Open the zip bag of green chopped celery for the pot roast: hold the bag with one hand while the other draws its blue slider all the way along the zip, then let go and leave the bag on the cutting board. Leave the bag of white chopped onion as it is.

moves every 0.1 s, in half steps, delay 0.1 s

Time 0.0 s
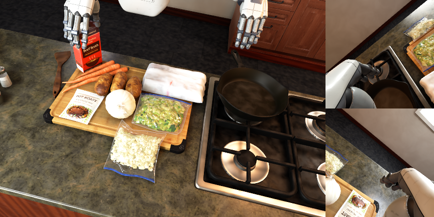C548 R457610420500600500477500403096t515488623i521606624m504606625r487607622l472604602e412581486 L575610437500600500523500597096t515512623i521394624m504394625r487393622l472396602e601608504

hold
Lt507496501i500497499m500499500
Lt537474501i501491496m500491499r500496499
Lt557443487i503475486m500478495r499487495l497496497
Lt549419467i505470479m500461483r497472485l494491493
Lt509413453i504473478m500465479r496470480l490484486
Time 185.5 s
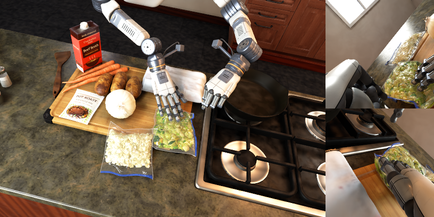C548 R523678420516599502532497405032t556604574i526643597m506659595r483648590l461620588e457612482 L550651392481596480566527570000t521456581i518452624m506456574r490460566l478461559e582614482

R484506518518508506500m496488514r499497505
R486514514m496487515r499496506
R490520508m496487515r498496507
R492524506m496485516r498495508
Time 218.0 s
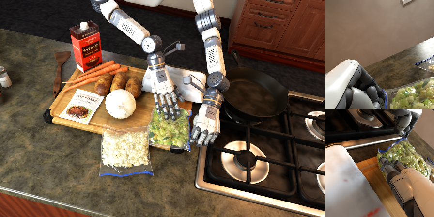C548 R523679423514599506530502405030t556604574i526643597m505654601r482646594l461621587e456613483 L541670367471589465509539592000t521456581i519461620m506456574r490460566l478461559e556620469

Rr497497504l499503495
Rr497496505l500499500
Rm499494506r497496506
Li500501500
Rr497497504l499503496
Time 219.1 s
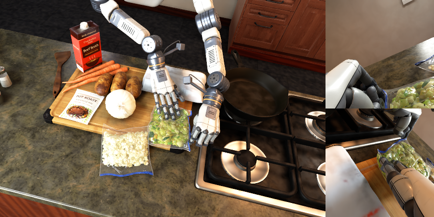C548 R523679423514599505530501404030t556604574i526643597m504653602r482645597l460620589e456613483 L541670367471589465509539592000t521456581i519460621m506456574r490460566l478461559e556620469

hold
Rr497499501
hold
Rr497500500
hold
Rr497500499
Li500501500
Rr497500499
Rr497500499
Rr497499498
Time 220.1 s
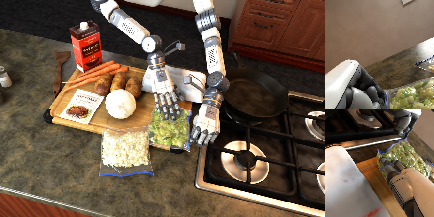C548 R523679423514599505530501404030t556604574i526643597m504653602r482645598l461621588e456613483 L541670367471589465509539592000t521456581i519460621m506456574r490460566l478461559e556620469

Rr497500497
Rm499495504r497501496
Rr497499499 Li499500500
Rr497500500
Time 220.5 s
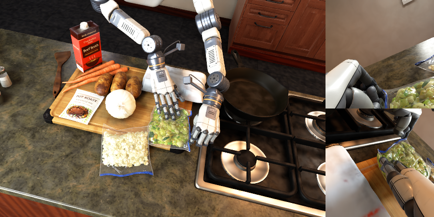C548 R523679423514599506530501405030t556604574i526643597m504654601r482646594l461621588e456613483 L541670367471589465509539592000t521456581i519460621m506456574r490460566l478461559e556620469

Rr497501500 Li499499500
Rm498495506l499502496
Rr497499502l499503496 Li499499500
Rm498495507r497496505l500500498
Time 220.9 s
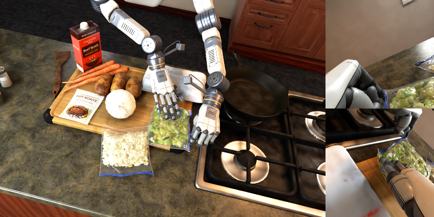C548 R523679423514599506530502405030t556604574i526643597m505654600r482647594l461621588e456613483 L541670367471589465509539592000t521456581i518459621m506456574r490460566l478461559e556620469

Rm498494507l500500498
Rr497496505l500499500
Rr497496505l499503496 Li500501500
Rl499504495
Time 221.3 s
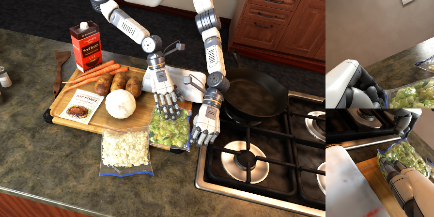C548 R523679423514599506530501405030t556604574i526643597m504653602r482646596l461619590e456613483 L541670367471589465509539592000t521456581i518458622m506456574r490460566l478461559e556620469

Rr497496505l499504493 Li500502499
Rl500503496
Rl500499500
Rr498495505
Rl500499501
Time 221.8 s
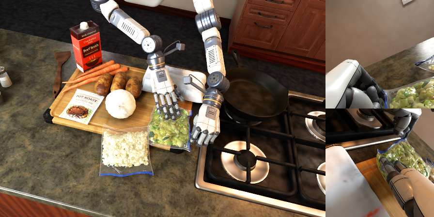C548 R523679423514599505530501405029t556604574i526643597m504653602r482646597l461620589e456613483 L541670367471589465509539592000t521456581i519460621m506456574r490460566l478461559e556620469

Rl499504495 Li499500500
hold
hold
Rm499496505r498495505
Rr498495506
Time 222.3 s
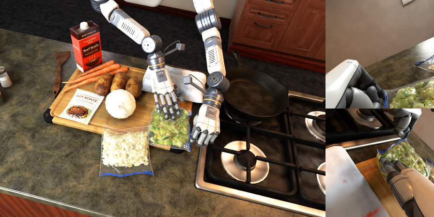C548 R523679422514599505530501405029t556604574i526643597m504653603r482645597l460621588e456613483 L541670367471589465509539592000t521456581i519460621m506456574r490460566l478461559e556620469

Rm499496504l500499500
hold
Rl500502497
Rm498496504r497494506
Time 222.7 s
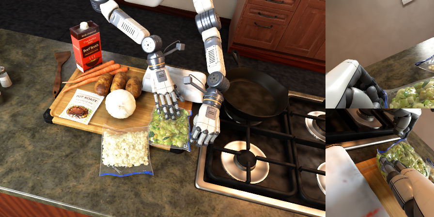C548 R523679422514599505530501405029t556604574i526643597m505653602r483645597l461620589e456613483 L541670367471589465509539592000t521456581i519460621m506456574r490460566l478461559e556620469

Rl499504495
Rm498497504
hold
hold
Rm498497503
hold
hold
Li499500500
Rr497494506
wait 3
Rm499497503
hold
Rm498497502
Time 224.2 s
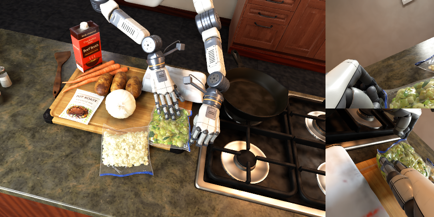C548 R523679422514599505530501405029t556604574i526643597m504653602r482645597l460620588e456613483 L541670367471589465509539592000t521456581i518459621m506456574r490460566l478461559e556620469

hold
Rr497493506 L502502500i500499500
R492514502m498498503 L512500502498502500500
R492516502m499497504 L524500507496506500500
R492518504m499497504 L527504527492510500500i499498502
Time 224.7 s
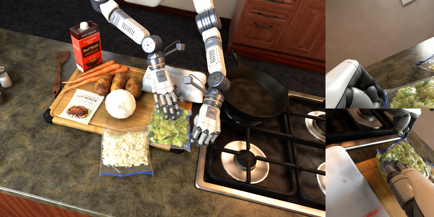C548 R523679422514599505530501405030t556604574i526643597m504653602r482645597l460620588e457613483 L542670367471589464510540591000t521456581i518458621m506456574r490460566l478461559e557620470

R490520504m499498503r497493507 L523506549488514498500i499495503
Rr497493508l500503496 L518506562486516498500i499495502
R490516504m499497504 L509506558486516498500
Rl500503495 L501508542490512498500i500498501
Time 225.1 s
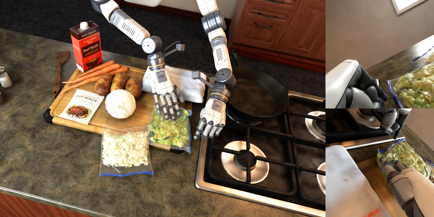C548 R523680422514599505530500405030t556604574i526643597m504654601r482645596l461621588e456613483 L547671378468586460520548586000t521456581i517454624m506456574r490460566l478461559e567629484

Rl500500498 L499506526494508500500i500501500
Rl500500499 L498504512i500501500
Rr498492508l500499500 Li499500500
Rl499503496 Li500499500
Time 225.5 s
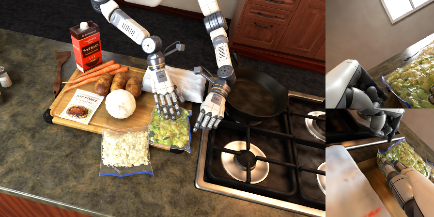C548 R523680422514599504530500405030t556604574i526643597m504654602r482645597l461620589e456613483 L546671384466584457524552582000t521456581i517453624m506456574r490460566l478461559e569631488

Rr498492509l499504494
Rl499504494
Rm499496504l499503494 Li500501500
Rl500499500
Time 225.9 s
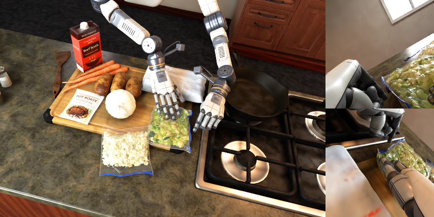C548 R523680422514599504530500405030t556604574i526643597m504654602r482645597l461622587e456613483 L546671384466584458524551582000t521456581i517453624m506456574r490460566l478461559e569631487

Li500500501
hold
Rl499503495
Rm499497503l499504494
Rl499504494
Rr497492507l499503495
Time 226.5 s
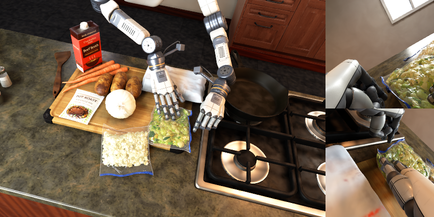C548 R523680422514599504530500405029t556604574i526643597m504653602r482645598l460621587e456613483 L546671384466584458524551582000t521456581i518453624m506456574r490460566l478461559e569631487

Rl500499500
hold
Rl500499501
Rl499504495
Rm500498503l499505494
Rl499505493
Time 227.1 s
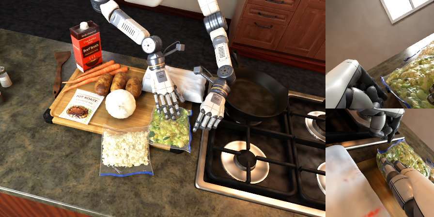C548 R523680422514599504530500405029t556604574i526643597m504653602r482645597l460620589e456613483 L546671383466584458524551582000t521456581i518453624m506456574r490460566l478461559e569631487

Rl500501498
hold
Rl500499500
Rl500502497
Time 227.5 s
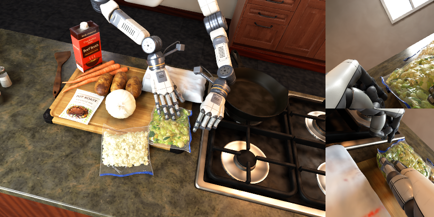C548 R523680422514599504530500405030t556604574i526643597m505654602r482645597l461621588e456613483 L546671384466584458524551582000t521456581i518453624m506456574r490460566l478461559e569631487

Rl499503496
Rm499497503r498492508l499504495
Rl499503494
Rr497492509l500502496
Rl500499500
hold
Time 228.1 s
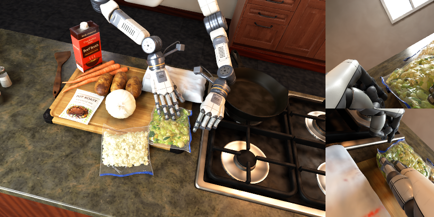C548 R523680422514599504530500405030t556604574i526643597m505653602r482645597l460621588e456613483 L546671384466584458524551582000t521456581i518453624m506456574r490460566l478461559e569631487

Rl500499501
Rl500503496
Rl499504494
Rm498497504l499504494
Rl499503495
Rl500499500
Rr498491508
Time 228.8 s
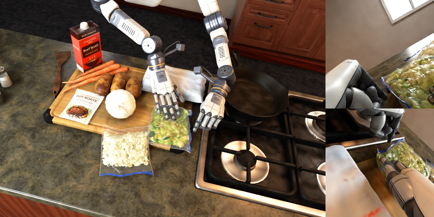C548 R523680422514599504530500405030t556604574i526643597m504653602r482645598l460621587e456613483 L546671384466584458524551582000t521456581i518453624m506456574r490460566l478461559e569631487

Rm499497503l500499501
Rl499504495
Rl499505494
Rl499505493
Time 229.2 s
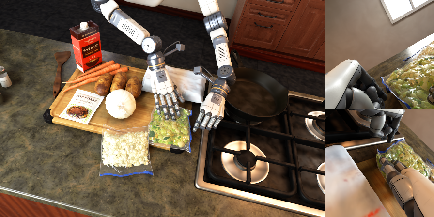C548 R523680422514599504530500405029t556604574i526643597m504653602r482644597l460620589e456613483 L546671383466584458524551582000t521456581i518453624m506456574r490460566l478461559e569631487

Rl500503496
Rl501500500
Rr498492508l500501499
Rl500499500
hold
Rl499501498
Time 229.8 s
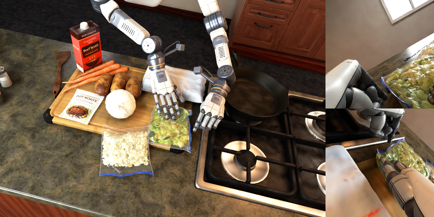C548 R523680422514599504530500405030t556604574i526643597m504653602r482645597l461621587e456613483 L546671383466584458524551582000t521456581i518453624m506456574r490460566l478461559e569631487

hold
Rm499498502
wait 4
Rr497492509
hold
Rm498497503
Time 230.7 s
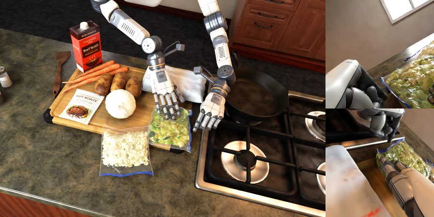C548 R523680422514599505530500405030t556604574i526643597m504654601r482645597l460623585e456613483 L546671383466584458524551582000t521456581i518453624m506456574r490460566l478461559e569631487

hold
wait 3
Rm499498504
hold
Rr498491508 L496504500e506500502
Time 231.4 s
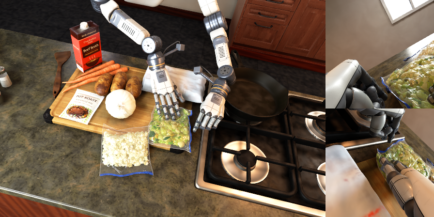C548 R523680422514599504530500405030t556604574i526643597m504654602r482645597l460623585e456613483 L546671384466584458524551582000t521456581i518453624m506456574r490460566l478461559e569631487

L488508506e508502508
L484508506
Rm499498502 L484504500
L488502492
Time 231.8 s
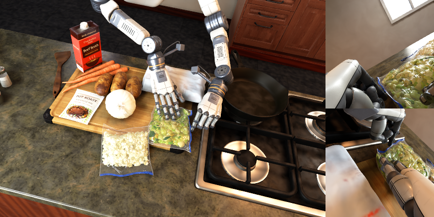C548 R523680422514599504530500405030t556604574i526643597m504653602r483644598l460623585e456613483 L543672385466584458524551582000t521456581i518453624m506456574r490460566l478461559e570631489

Rm499498501r497492508 L492500486
Rm499498501 L493502480500498500500
Rm499498501 L493502478500494500500i499498501
Rm499498501 L493500476500494500500
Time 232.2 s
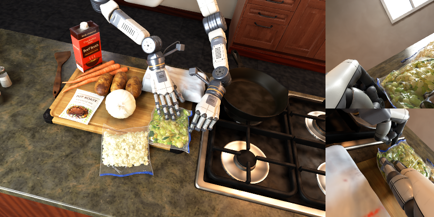C548 R523680422514599504530500405030t556604574i526643597m504653603r482644598l460623585e456613483 L542672381467584457522551583000t521456581i518454624m506456574r490460566l478461559e567631486

Rm500498500 L493500476500494500500i499496501
L493502480
Rm500499498 Li498491503
Rr497492508 Li498490504
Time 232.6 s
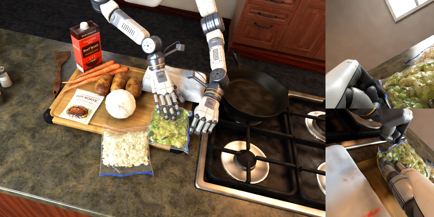C548 R523680422514599505530500405030t556604574i526643597m504654599r482645597l460623585e456613483 L541672378468584456520551583000t521456581i518458622m506456574r490460566l478461559e565630483

L500500496500498500500i498489504
Rm499500500
Rm499500501 Li498488504
Rm499499502 Li498490503
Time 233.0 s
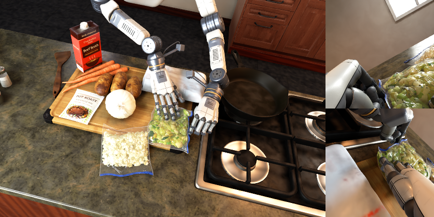C548 R523680422514599505530501405031t556604574i526643597m504655598r482646596l460623585e457613483 L541672378468584456520551584000t521456581i518456623m506456574r490460566l478461559e565630483

R492514504m499498503r497491510 Li498490503
Rm499497505 Li498490503
Rm499496506r498490511
Rm499495507 Li498489503
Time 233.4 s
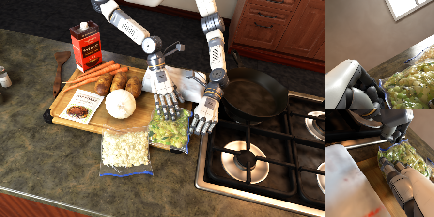C548 R523680423514599505530500405030t556604574i526643597m504655599r482646597l460623585e457613483 L541672378468584456520551584000t521456581i518454624m506456574r490460566l478461559e565630483

Rr498490510 Li498489503
Rm500495506 Li497489503
Rm500495506 Li497489503
Rr498490509
hold
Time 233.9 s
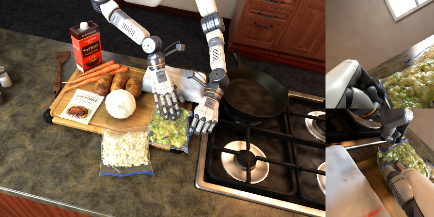C548 R523680422514599504530500405030t556604574i526643597m504654602r482645598l460623585e456613483 L541672378468584456520551583000t521456581i517451625m506456574r490460566l478461559e565630483

hold
Li498492502
Rr498491508
hold
Li498493502
Rm500495505
Rr498492509
